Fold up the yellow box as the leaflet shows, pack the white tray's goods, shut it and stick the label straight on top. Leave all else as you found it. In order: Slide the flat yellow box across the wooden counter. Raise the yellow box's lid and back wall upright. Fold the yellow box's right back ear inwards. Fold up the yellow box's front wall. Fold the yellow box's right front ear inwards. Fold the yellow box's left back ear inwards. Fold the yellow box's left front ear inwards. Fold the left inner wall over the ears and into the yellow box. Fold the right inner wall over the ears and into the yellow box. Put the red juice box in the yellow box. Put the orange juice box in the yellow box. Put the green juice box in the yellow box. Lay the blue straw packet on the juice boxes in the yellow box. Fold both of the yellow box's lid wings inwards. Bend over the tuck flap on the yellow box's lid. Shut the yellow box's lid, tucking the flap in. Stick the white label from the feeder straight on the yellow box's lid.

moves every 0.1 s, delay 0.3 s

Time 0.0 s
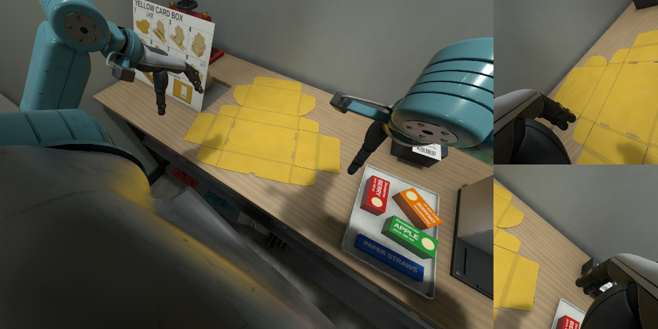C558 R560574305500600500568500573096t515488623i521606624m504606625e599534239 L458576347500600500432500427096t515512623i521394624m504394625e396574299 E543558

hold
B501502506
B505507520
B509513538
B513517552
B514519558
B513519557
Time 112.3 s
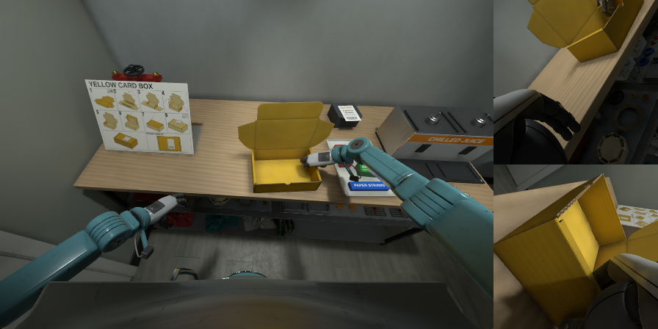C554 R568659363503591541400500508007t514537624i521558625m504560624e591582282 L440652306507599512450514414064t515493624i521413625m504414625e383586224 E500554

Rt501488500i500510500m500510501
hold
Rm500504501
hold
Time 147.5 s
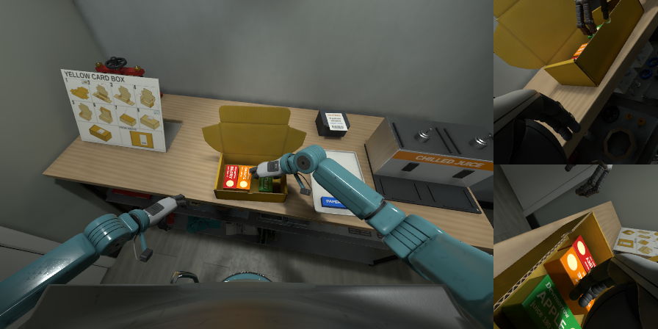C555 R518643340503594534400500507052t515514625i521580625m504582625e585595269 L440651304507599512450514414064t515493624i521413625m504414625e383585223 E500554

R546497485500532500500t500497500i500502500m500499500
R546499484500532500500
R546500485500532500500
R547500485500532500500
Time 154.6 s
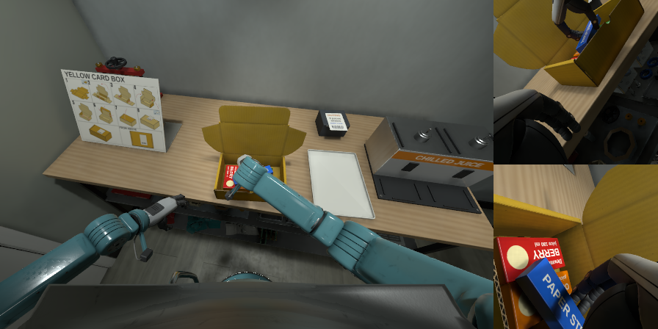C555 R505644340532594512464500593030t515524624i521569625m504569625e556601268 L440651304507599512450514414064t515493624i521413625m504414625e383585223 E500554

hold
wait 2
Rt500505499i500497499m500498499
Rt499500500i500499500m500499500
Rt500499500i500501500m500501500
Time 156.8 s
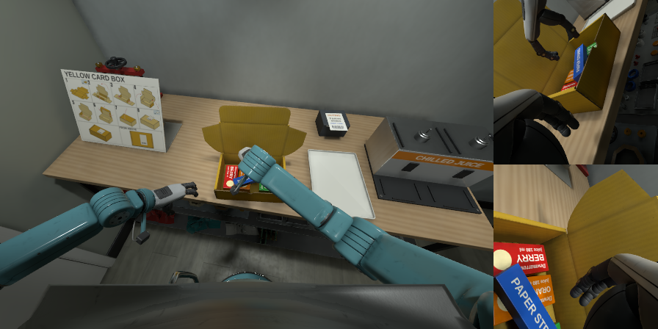C555 R507631341531594515453501588067t515506624i521588626m504588626e560600269 L448641314502599517423512437078t515500624i521407625m504407625e379580239 E500554

R522483503498468497500 L522469531505530508500
R523483503498468497500 L522468530505531508500
R523483504498469496500 L521467530506531508500
R523483504498469496500 L521468530506531508500
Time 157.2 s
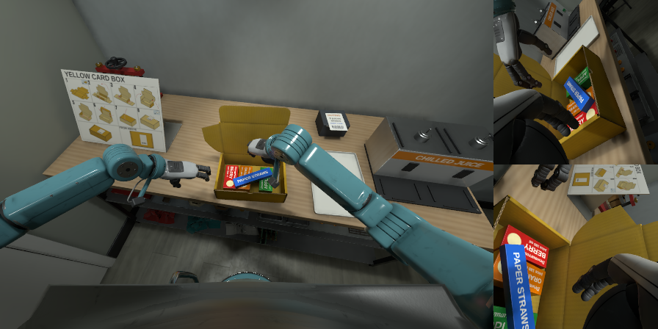C555 R516621342527593527419507559079t515500624i521594626m504594625e577594275 L456628327499597524403504477079t515500624i521407625m504406625e382576260 E500554

R523483504497469497500 L521469530505531509500
R523483504497468497500 L521469530505530509500
R523483504497468497500 L520471528505528508500
R522483503498468496500 L512481518504518505500
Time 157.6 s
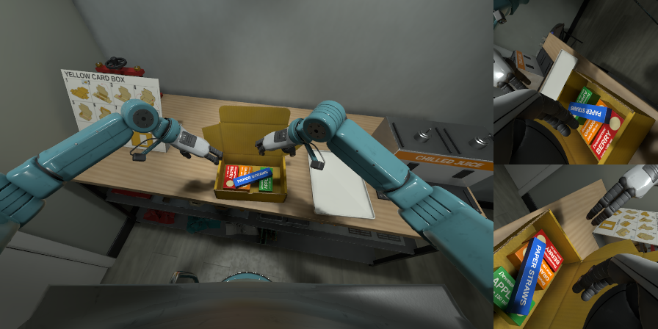C555 R525614344518592535402513516079t515500624i521594626m504594625e591585279 L465615341500595532403492523079t515500624i521407625m504406625e394572279 E500554

R520484506498471496500 L504493509
R511490517499481498500 L502500515
R503497529 L504501528
R500503535 L506503534
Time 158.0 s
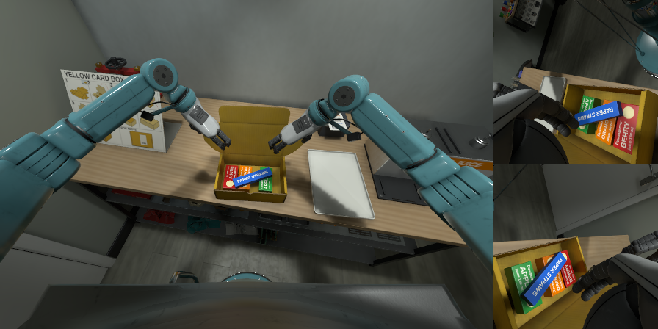C555 R534606345505593537406518470079t515500624i521594626m504594625e596575284 L472605350503593537417482552079t515500624i521407625m504406625e408564294 E500554

R499507532 L506507532
R498518519 L503518520
R499528507 L500528507
R500522501 L499522500
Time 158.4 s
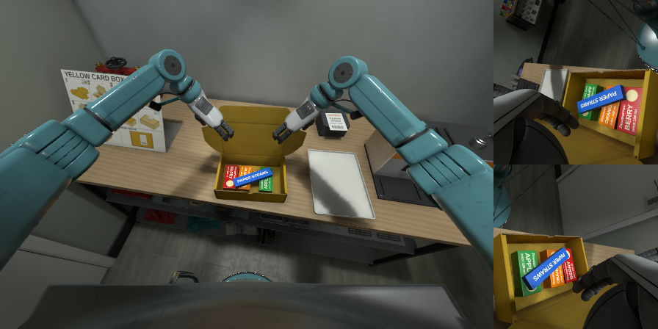C555 R536605357502593537410518459079t515500624i521594626m504594625e590569291 L474605361503593536417482552079t515500624i521407625m504406625e417561299 E500554

hold
R500500499
hold
hold
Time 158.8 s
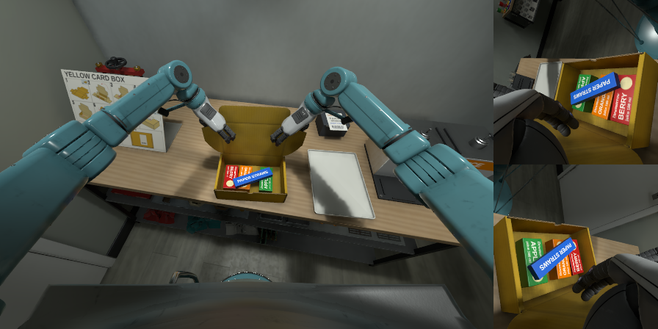C555 R536614361502593537410518460079t515500624i521594626m504594625e585570293 L475614365503593537417482552079t515500624i521407625m504406625e424562300 E500554

hold
hold
hold
L499500499
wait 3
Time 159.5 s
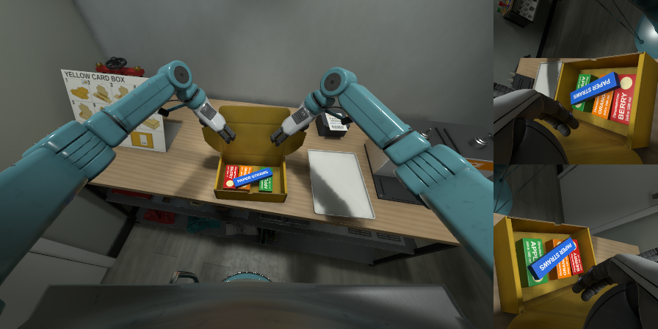C555 R536614361502593537410518460079t515500624i521594626m504594625e585570293 L474614365502593537417482552079t515500624i521407625m504406625e424562300 E500554

R500499497503508503500t500506500i500496500m500495500 L500499497502492496500t500495500i500506500m500506500
R500497494505516506500t500512500i500490500m500489500 L500497494504484493500t500489500i500512500m500511500
R501496492504518508500t500512500i500489500m500488500 L499496492504482492500t500488500i500512500m500512500
R502496493502517508500t501498500i500490500m500488500 L499496492502483492500t501500500i500501500m500504500
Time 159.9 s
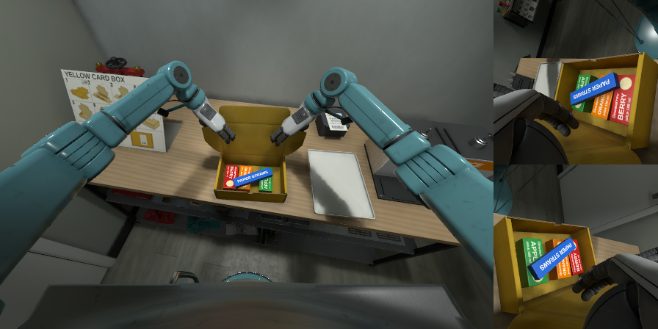C555 R536614361502593537410518460079t515500624i521594626m504594625e585570293 L474614365502593537417482552079t515500624i521407625m504406625e423563300 E500554

R502497494501518508500t502505500i500499500m500499499 L499497493500482491500t501494500i500502500m499500500
R501497494501520509500t503521498i500491499m499495498 L499497494499480491500t502484499i500508499m499503499
R499497493501523510500t505538493i499482497m499490497 L501496493499478490500t503475498i500514499m499506499
R496497493501524511500t505536491i499480496m499488498 L503496492500476489500
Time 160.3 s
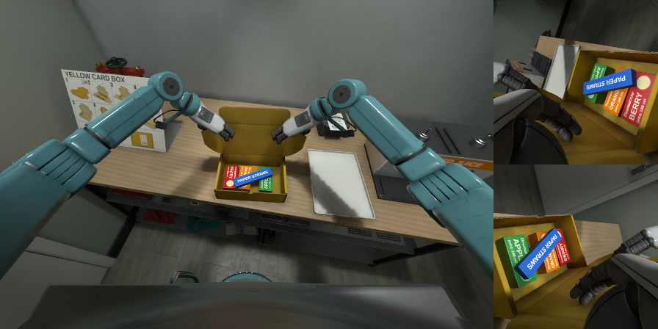C554 R536612358502591541402510482060t513509624i521582626m505586626e593576285 L474612362503591542405489530060t513492624i521418625m505415625e412569294 E500554

R493497492501523510500t504529490i500481495m499486498 L505497491500478489500t503478495i500515497m500514498
R489497491501519509500t502515495i500490498m499487499 L508498490500481491500t502487497i500510498m500512499
R485497490501511506500t500504500i500498501m500491500 L512499489500489494500t501494499i500505500e496506493
R483499490t499496503i500504503m500496502 L515500488500496498500t500514503i500488503m499497502e501503498
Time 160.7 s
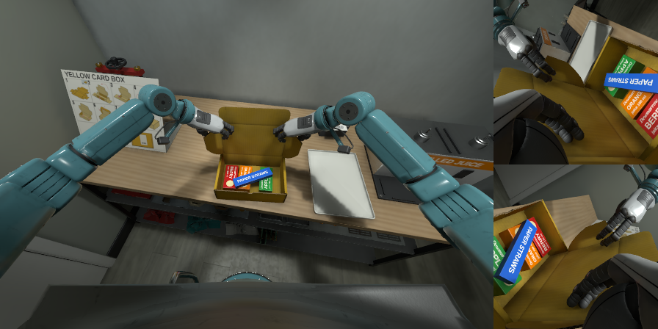C555 R536611355503591541401497514023t516534621i520566623m505577623e598581277 L474611359502591542400503499036t514475624i521429624m505419624e405574286 E500554

R481500492t500496503 L517500491t500519502i500484502m499492502
R483500495t500480504i501513503m500507502 L516500494499500500500t501518501
R490500498t501474502i501517502m500512501 L509500497t502509499m500496500
Rt501475500
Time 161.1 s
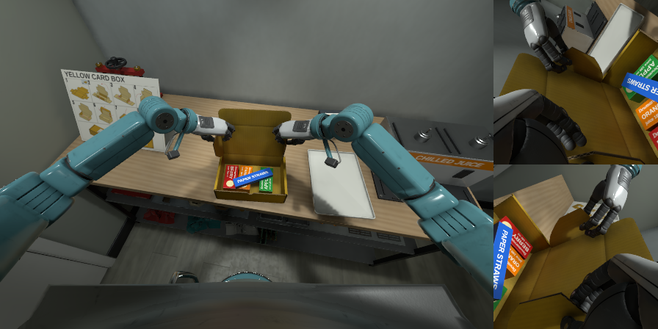C555 R532610351503591542406488532008t515539621i520559623m504565623e597586272 L478610355503591542403512481026t514473624i521435624m504429624e402577282 E500554

Rt501484499m500506500 Lt504498500
Lt504496500m500498500
R500500500t502499500m500502500 L500500500t504493500
R495500500t502503500 L506500500t504492500
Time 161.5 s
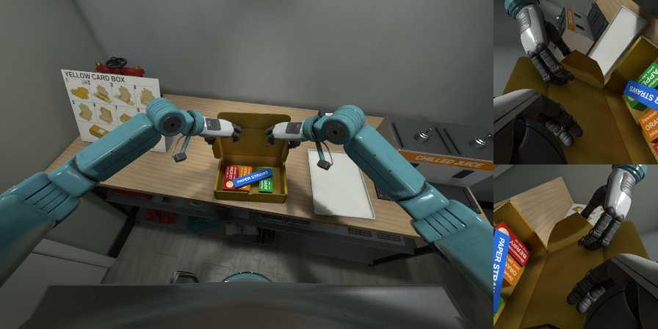C555 R527610350503591542406488532049t515512625i521575626m504575625e595587273 L482610353503591541403512481055t513493624i521422625m504423625e404578283 E500554

R487500501t501506500 L514500500t504491501
R492497491t501508500 L508497491t503491501
R508491476t501510500 L490492477t503491500
R521486465500501500500t501510500m500499500 L476487468t502492499m500501500
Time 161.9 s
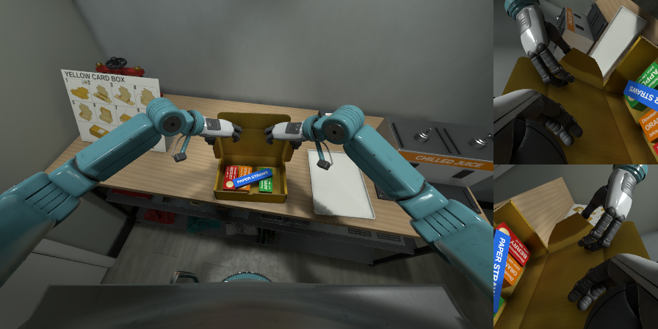C555 R527611350503591542406488531058t515504624i521577626m504578625e595587274 L482610353503591541403512481054t515491624i521422625m504422625e405578283 E500554

R524484462t501508500 L472485466t501494499
R518489473t500505500 L479490475t500497500
R509496488t499501500 L490496489t498502500
Lt498504500
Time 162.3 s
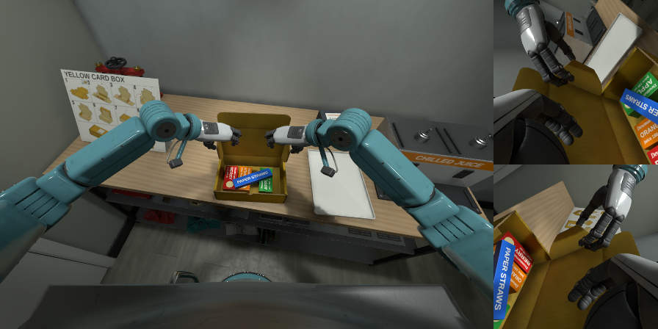C555 R529607342503591542406488532050t516513624i521577626m504578625e599587269 L480607345503591542403512481046t517483624i521422625m504421625e399577279 E500554

L499500501
Rt500499501i500501500m500501500
R513493500496505504500t500497501i500503500m500503500 L503503499508502501500t499507500i500494500m500494500
R534484499490512511500t500497500 L510509496519505503500t499512500i500489500m500488500
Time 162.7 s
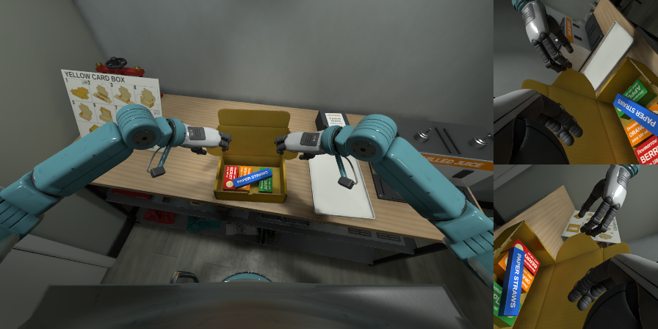C555 R533604335503591542406488532045t516517624i521577626m504577625e606585264 L474604338503591541403512481045t516482624i521422625m504422625e393576275 E500554

R548478498486517516500 L514513493527507505500t499512500i500489500m500488500
R551476498484519518500 L516512493530508505500t500508500
R540477507486520519500 L515513493530508504500
R524478521489521519500 L514513494530508504500
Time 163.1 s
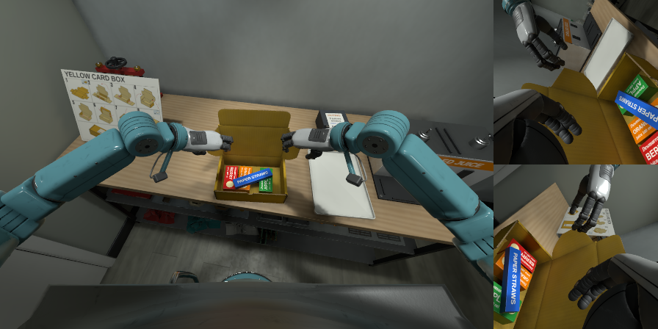C555 R540601334499594535410484541050t515514625i521580626m504580625e610583261 L476606338502585552402512486058t515489624i521416625m504417625e393578272 E500554

R505480534492521517500 L516514496530508505500
R490482542495520516500 L518514498530508505500
R481485546497519515500 L525510505525506504500
R478485547499518514500 L534504515516504503500
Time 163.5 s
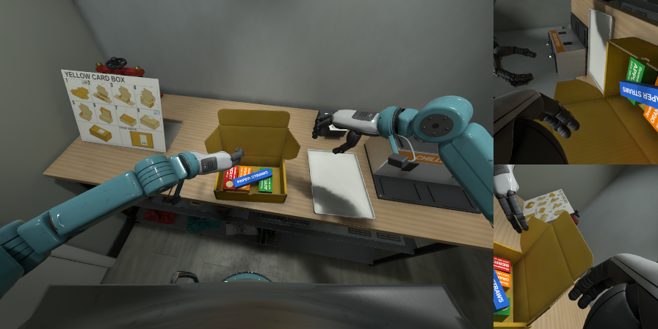C554 R555592337480596519432473568052t515513624i521580626m504580625e617577256 L482610337506555583400508502072t515497624i521410625m504409625e394588262 E500554

R477485547499518514500 L536497526508502502500
R475486546499518514500 L530493535
R466490535500514511500 L519494528
R454495521501508506500 L508497513
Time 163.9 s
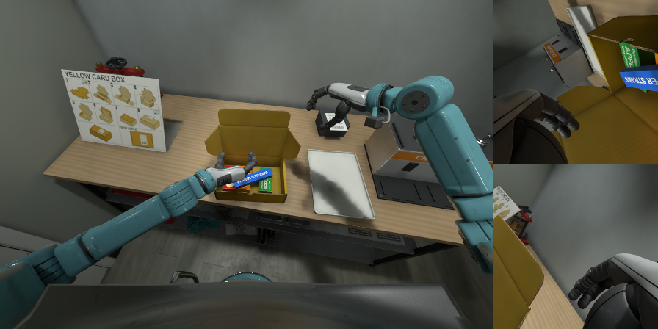C554 R549584356464591521461465585052t515513624i521580626m504580625e606582269 L494613340512524596401500512072t515497624i521410625m504409625e405598257 E500554

R447499510502504502500 L501499502
R445500504503502501500
R445506501503502501500
R447512500503501501500
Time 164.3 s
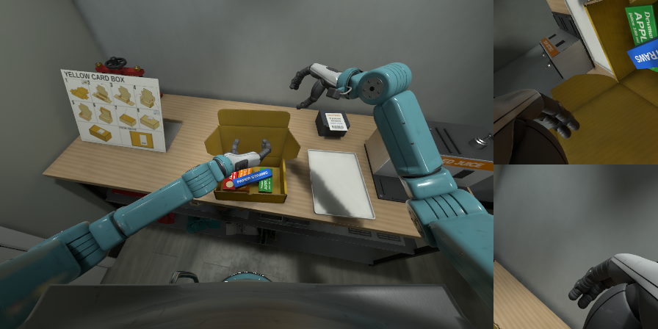C555 R535580370454585527485463591052t515513624i521580626m504580625e591584279 L503611350512522597401499513073t515497624i521410625m504409625e414597266 E500554

R461512499
R482506499501500500500
Re500500500
hold
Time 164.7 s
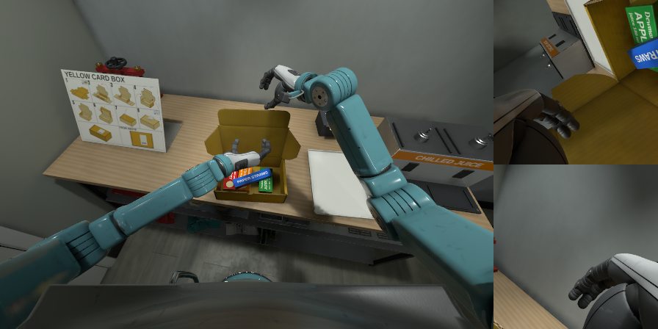C555 R512582372454583531488459590052t515513624i521580626m504580625e575588283 L503611350512522597401499513073t515497624i521410625m504409625e414597267 E500554

hold
R500500497
R499501483498499499500
R498503468495499498500 L501500500
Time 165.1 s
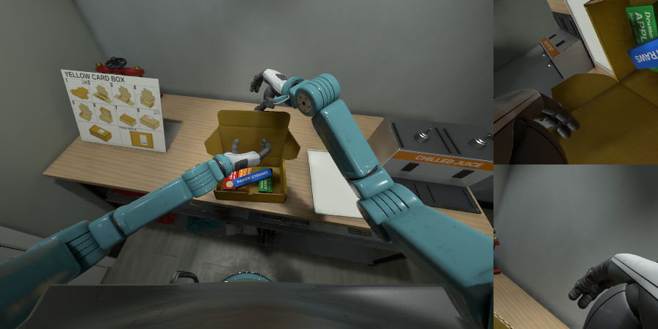C555 R507584372454583532488458590052t515513624i521580626m504580625e572588283 L503611350512522597401499513073t515497624i521410625m504409625e414597267 E500554

R497506461492497497500
R496510463490496497500
R496514471490496497500
R496517479491496497500
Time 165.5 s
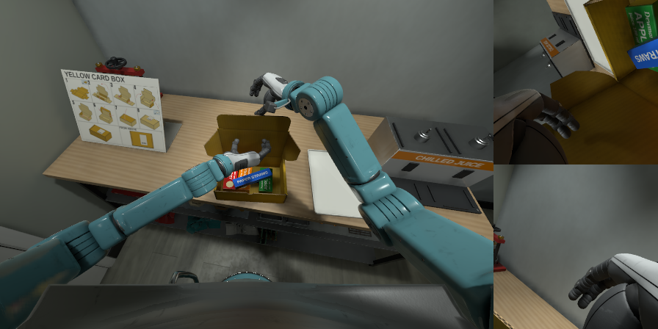C555 R507584365454584529486461591052t515514624i521580626m504580625e573590281 L503611350512522597401499513073t515497624i521410625m504409625e414597267 E500554

R497520485493497497500t500495501 L499502503
R498523488494498498500t500492501 L499504504
R498526490495498499500t500491501 L500510505
R498529492496498499500t500489501 L499515503t500499501m500500501
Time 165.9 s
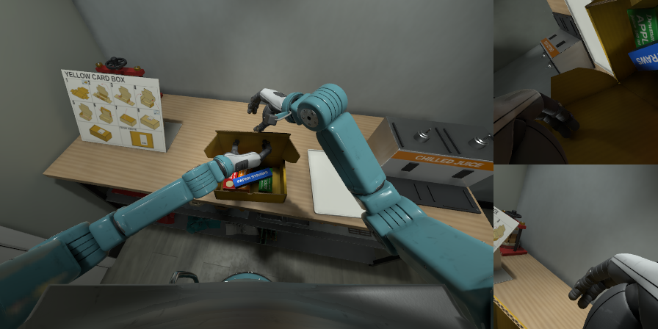C554 R505589352457589515480474594046t515519624i521580626m504580625e575592278 L503611350512522597401499513073t516498624i521410625m504409625e414597267 E500554

R498530495t501488501 L497518495
R499527498499500499500t500488500 L495518487
R500518499t499491500 L497512489m500501500
hold
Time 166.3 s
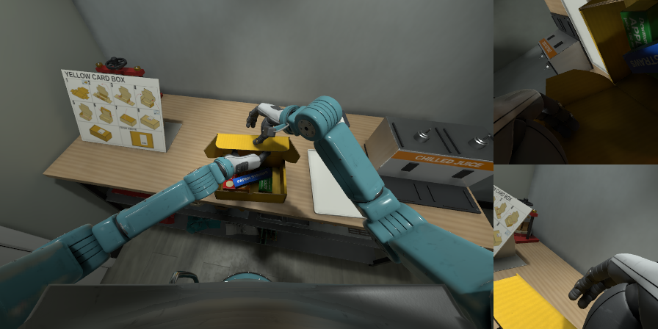C554 R505598347458591508477481595047t515518624i521580626m504580625e576595275 L503614350512522597401499513073t515498624i521410625m504409625e415598265 E500554

Rt497498500 L500501499
Rt497501500
Rt496503500 L500500500
Rt497501500i500497500m500497500 L499500497i500505501m500503500
